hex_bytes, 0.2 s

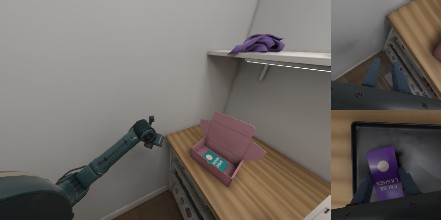R 685 565 63, 16 98 13, 62 0 -78, 51. L -50 461 422, 17 87 47, 94 0 -35, 25. Base. Head 19 31. Camera 592, 0 51 86, 100 0 0

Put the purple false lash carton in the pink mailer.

830805729800800800942800800800800800800C58800800800800800
